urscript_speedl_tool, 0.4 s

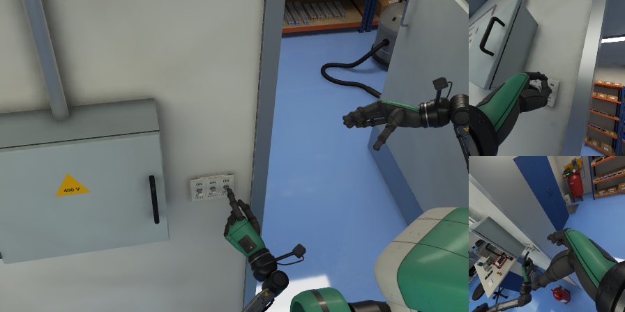R 325 831 951, -79 44 -42, -44 7 90, 96, tips 15 -12 123, 21 106 124, 4 106 125, -13 107 122, -28 104 102. L 50 1077 921, -8 15 99, 71 70 -5, 0, tips 33 -78 95, 29 -110 121, 5 -40 64, -10 -38 59, -22 -38 55. Camera 2251, 2 69 72, 100 -3 0

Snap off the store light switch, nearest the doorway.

speedl(in_tool([0.000, 0.000, 0.000, 0.00, 0.00, 0.00]), a=5) # right
rq_move(0) # right
set_thumb([0.000, 0.000, 0.000]) # right
set_index([0.000, 0.000, 0.000]) # right
set_middle([0.000, 0.000, 0.000]) # right
set_ring([0.000, 0.000, 0.000]) # right
set_little([0.000, 0.000, 0.000]) # right
speedl(in_tool([-0.008, -0.003, 0.060, 0.00, 0.00, 0.00]), a=5) # left
rq_move(255) # left
set_thumb([0.000, 0.000, 0.000]) # left
set_index([0.000, 0.000, 0.000]) # left
set_middle([0.000, 0.000, 0.000]) # left
set_ring([0.000, 0.000, 0.000]) # left
set_little([0.000, 0.000, 0.000]) # left
